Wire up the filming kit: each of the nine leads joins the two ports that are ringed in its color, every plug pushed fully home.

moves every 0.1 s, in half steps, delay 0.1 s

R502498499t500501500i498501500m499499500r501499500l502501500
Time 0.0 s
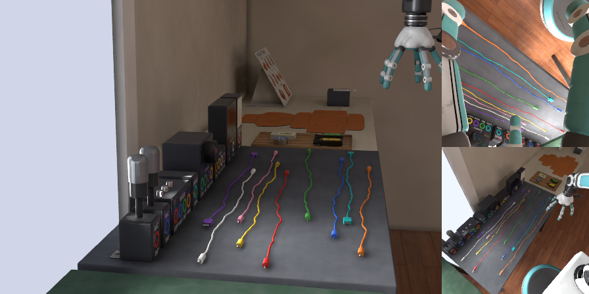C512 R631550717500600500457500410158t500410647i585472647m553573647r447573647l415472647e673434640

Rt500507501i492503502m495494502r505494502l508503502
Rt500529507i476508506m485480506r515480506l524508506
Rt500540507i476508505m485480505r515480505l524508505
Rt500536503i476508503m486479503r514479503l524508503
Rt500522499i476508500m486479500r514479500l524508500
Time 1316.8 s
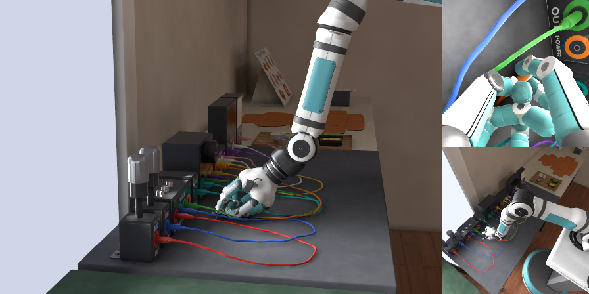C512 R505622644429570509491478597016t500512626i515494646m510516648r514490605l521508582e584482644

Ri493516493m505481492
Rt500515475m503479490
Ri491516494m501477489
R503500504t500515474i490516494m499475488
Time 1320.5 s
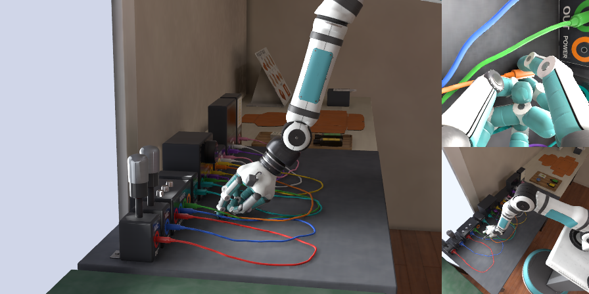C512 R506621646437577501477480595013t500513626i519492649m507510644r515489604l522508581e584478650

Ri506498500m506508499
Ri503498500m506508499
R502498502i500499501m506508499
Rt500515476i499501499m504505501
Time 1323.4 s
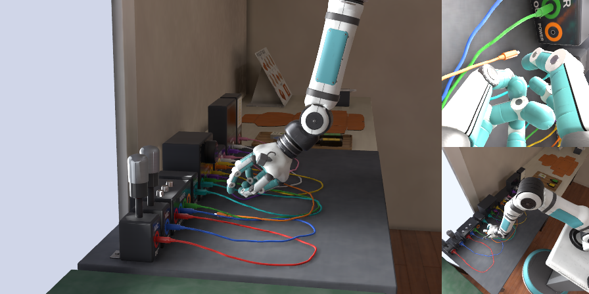C512 R513607644431572510492478597013t500498636i525492647m516522646r509488615l521507588e589466644

Rr499502507
Rr499502507
Rr498502507
Rt500497502r498503507
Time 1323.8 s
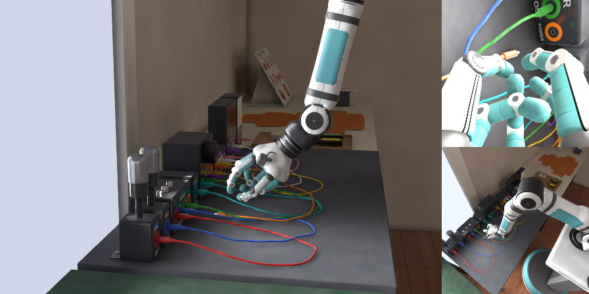C512 R513607644431572510492478597021t500482642i525492647m516522646r506491626l520506593e589466644

Rt500494504
hold
hold
Rt500508501r504495490
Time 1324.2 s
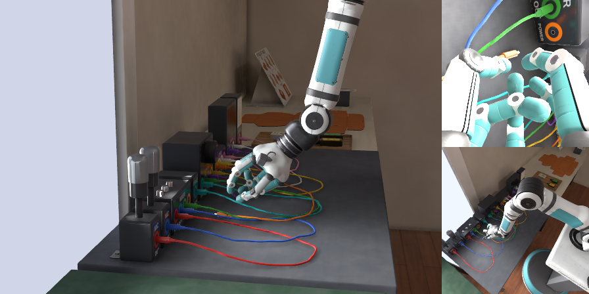C512 R513607644431572510492478597023t500477646i525492647m516522646r505493631l520506593e589466644

Rt500523494r507490486
Rt500531482r507491485
Rt500533470r505494486
Rt500529468
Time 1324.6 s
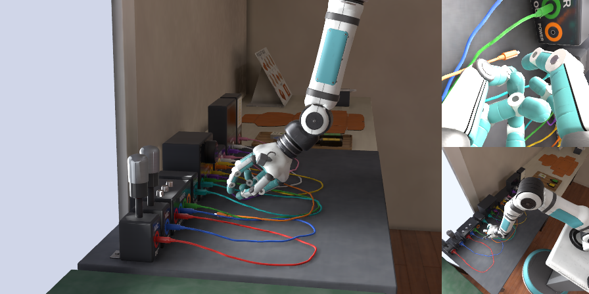C512 R513607644431572510492478597014t500499638i525492647m516522646r512488619l520506591e589466644

Rt500524471r500494489
Rt500522469r499493488
Rr499493488
Rt500519474r499493488
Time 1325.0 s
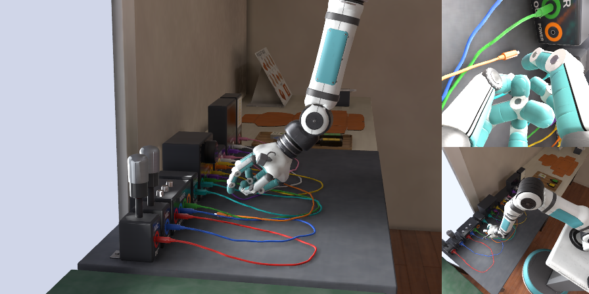C512 R513607644431572510492478597020t500509629i525492647m516522646r514489612l521507587e589466644

Rt500518474r499493487
Rr499493487
Rt500518473r499493486
Rt500518472r499493486
R498504500500506500500r499492485
R492512500500514500500t500517475
R485520497500520500500r499493486
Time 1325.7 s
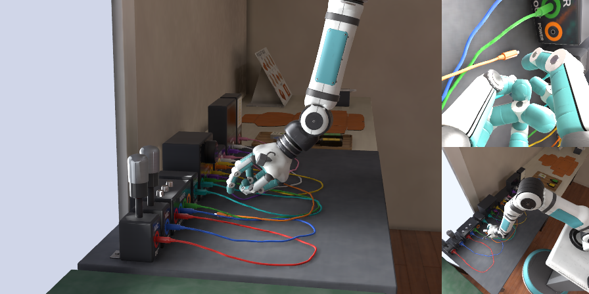C512 R513608644432572512494478597020t500511628i525492647m515522646r514490609l521508584e589466644

R481526497500526500500r499493485
R479530496500528500500t500517475
R481532495500528500500t500516473
R487532498500520500500r498492486
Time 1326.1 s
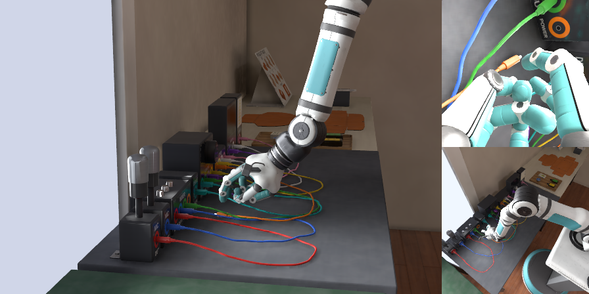C512 R508615644436572525514478597021t500512628i525492647m515522646r514491607l521508583e587476637

R492532500500512500500t500516473
R496528503500506500500t500516476
R500522502t500516476
R502512502
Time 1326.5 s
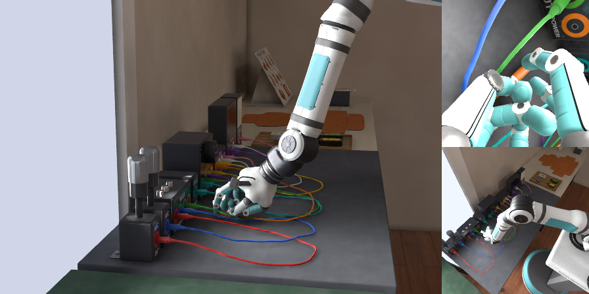C512 R506621644438572531522478595021t500512627i525492647m515522646r514490606l521508582e585482636

Rt500516475
Rt500516474
Rt500516473
hold
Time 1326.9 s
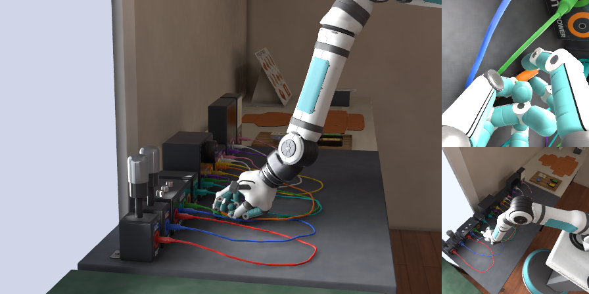C512 R506622644438572531522478595021t500512627i525492647m515522646r514490606l521508582e585484636

Rt500516476
hold
R502502502498500498500
R502502502497500496500t500515475
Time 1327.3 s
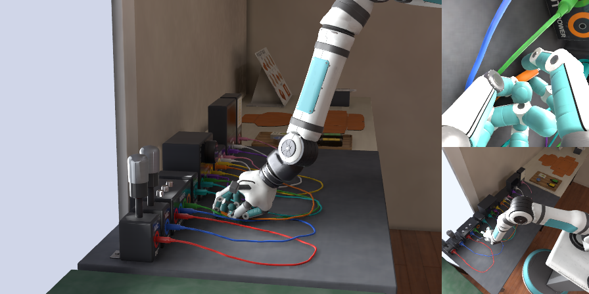C512 R506622643438573530522479595021t500513627i525492647m515522646r514490606l522508582e585484636

Rt500515474
Rt500515473
hold
Rt500516476r498493488
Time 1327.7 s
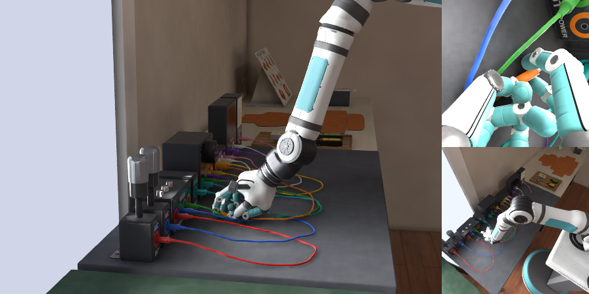C512 R506623643439574530521479595022t500512626i525492647m515522646r514490605l522508581e585483636

Ri491503500m494492501
hold
Rt500515475m495493500
Rt500515474i490504498m494491498
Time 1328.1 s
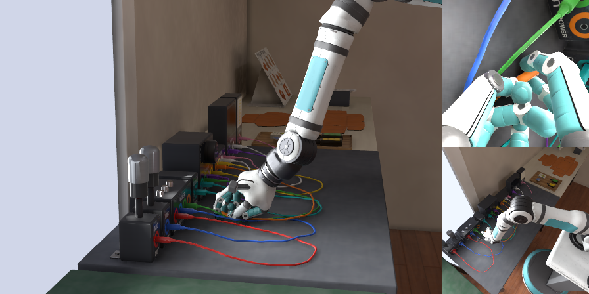C512 R506622643439574530521479595019t500513627i521493648m513518648r514490605l522508581e585483636

Ri486505495m492488495
Ri484506493m491485493
Rt500515476i482508490m491482490
Ri482509489m491481489
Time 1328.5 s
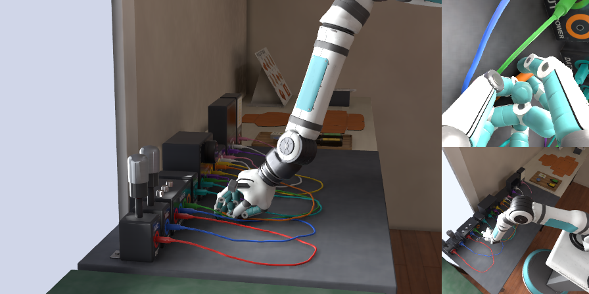C512 R506622643439573530522479595017t500513626i517493649m510516649r514490605l522508581e585483636

Ri484509490m493481489
hold
hold
R510508500
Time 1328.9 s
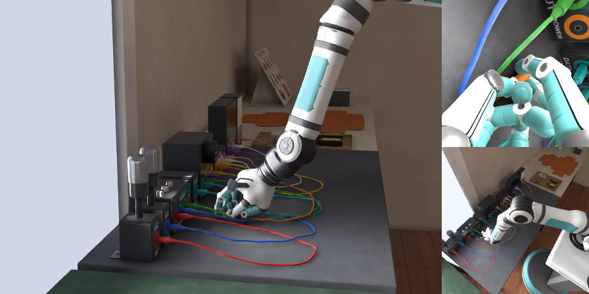C512 R505621644438573530522479595015t500513626i515493648m508515648r514490605l522508581e585483636

R510504500
R508500500
R509496502
R507490503
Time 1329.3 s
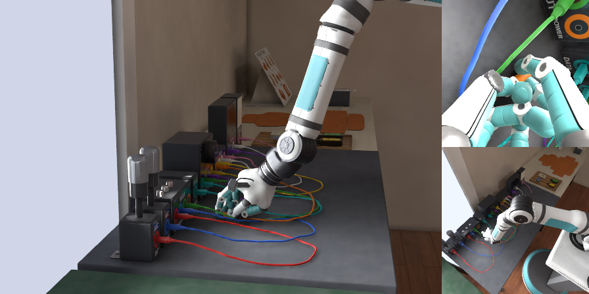C512 R506621643439573530522479595014t500513626i513492647m506513646r514490604l522508581e585482636

R504486501
R502486502
hold
hold
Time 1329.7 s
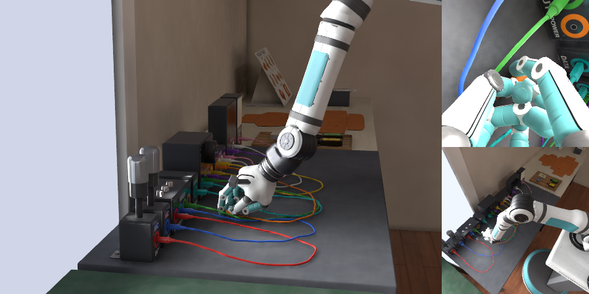C512 R506619643439574530521479595013t500513626i508490645m503512645r514490604l522508581e586480636

hold
hold
hold
R496492503500496498500
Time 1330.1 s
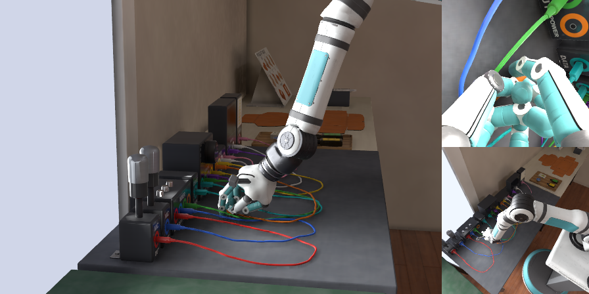C512 R506619643439574530521479595013t500513626i508490645m503512645r514490604l522508581e586480637

R491486504497492494500
R480480504497486493500
R474478505497484493500
R472480505497484494500
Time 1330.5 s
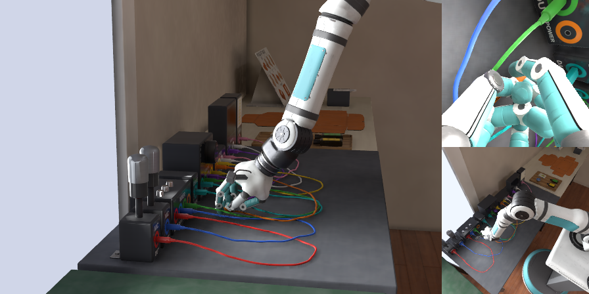C512 R504617644440576525515480597013t500513625i508490645m503512645r515490604l522508581e586478639

R471482506497486496500
R470486504497486496500
R474488505499488496500
R486492503
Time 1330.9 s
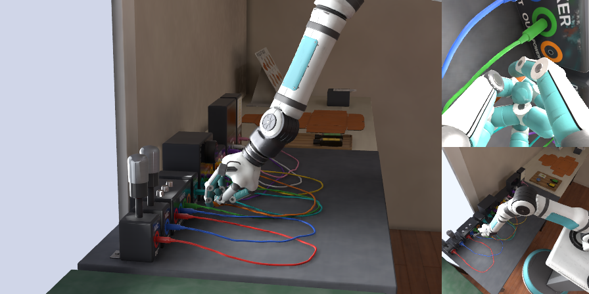C512 R497614644441579517503481598013t500513626i508490645m503512645r515490604l522508581e585476643

hold
R502498502
hold
hold
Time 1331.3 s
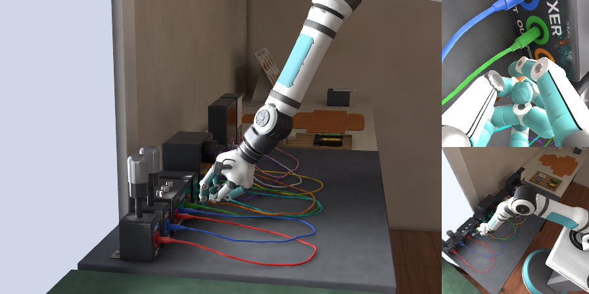C512 R495613644442580516500481598013t500513625i508490644m503512645r515489604l522508581e585477644

hold
R495498505501500504500
R487498507501500508500
R485498509501500508500
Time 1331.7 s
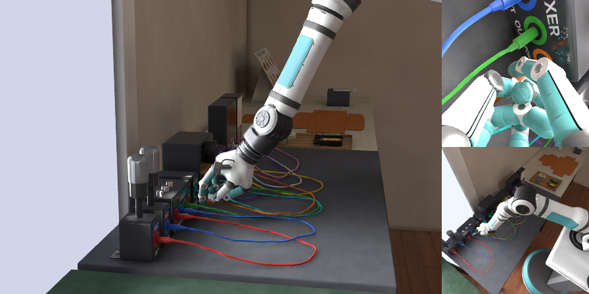C512 R493613645439578516501480598013t500513625i507490644m503512645r515489604l522508580e585478644

R485498509501500508500
R487498507
R489498504
R493496503
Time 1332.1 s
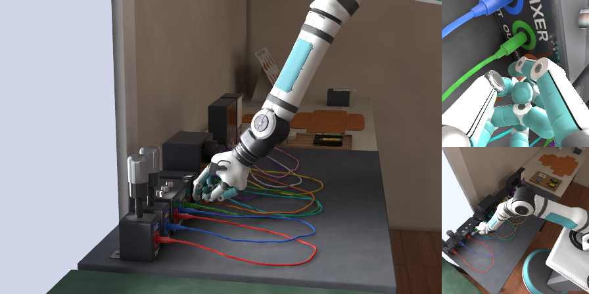C512 R490613646437576517502480598013t500513625i507490644m503512645r515489604l522508580e584479645

R494496503
R494496503
R494498503
R496498503
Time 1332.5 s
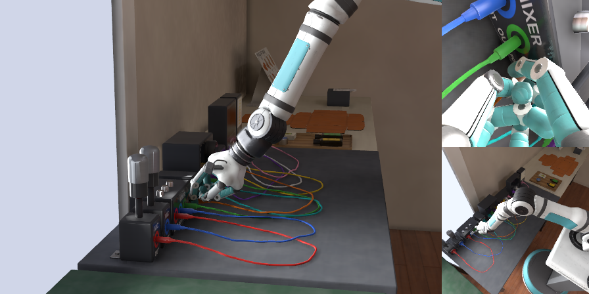C512 R488613646437576517502480598013t500513625i507490644m503512645r515489604l522508580e584480645

hold
hold
R498498500
R494496501
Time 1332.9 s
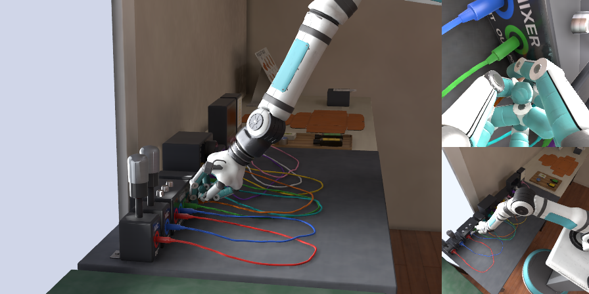C512 R488613646437576517502480598013t500514625i505490643m502512645r515489604l522508580e584481645

R492496501
R492496501
hold
R496498499
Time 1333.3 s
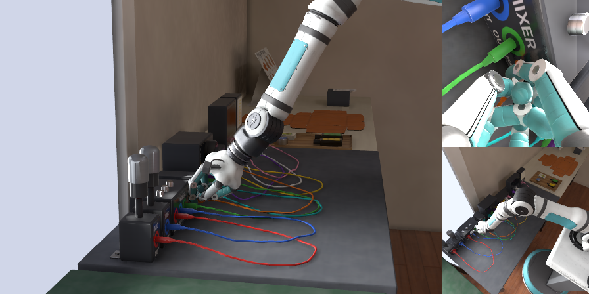C512 R487613647437576517502480598014t500514624i502491641m501513644r515489603l522508580e584481646

hold
hold
R497496496500500502500
R497496494500502502500
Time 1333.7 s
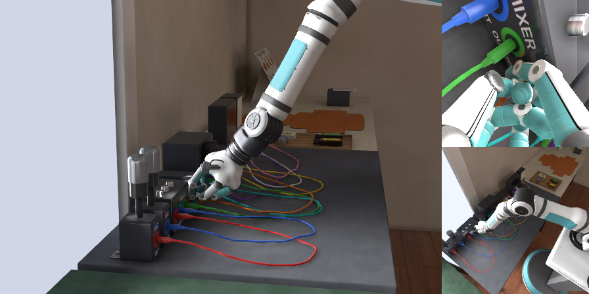C512 R487613647437576517502480598014t500514625i502491641m501513645r515489603l522508580e584481646

R497496493500502502500
R495496493501502504500
R495496495
hold
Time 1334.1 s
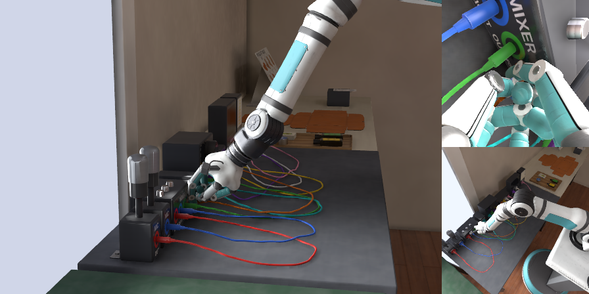C512 R487613646436574519505479598015t500514624i502492641m499514644r515489603l522508580e584482644

hold
Rt500514476i522508507m519499503
R498496498i524509508m522503505
R500496498i525509508m524505505
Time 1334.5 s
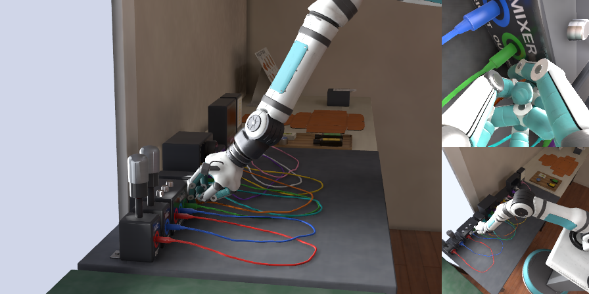C512 R487613645436575519504479598017t500514625i507493643m504516646r515489603l522508580e584482644

R496494501i527509507m522502504
Rt500514477i528509506m519498503
Ri526508505m516493502
hold
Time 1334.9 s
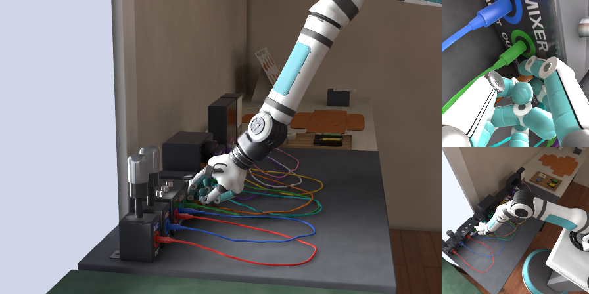C512 R489614645436575519504479598021t500514624i518496647m512520648r515489603l522508580e584482644

hold
Rt500514475i503499500m501499497
Ri504499500m504503498
Ri507499500m507505498
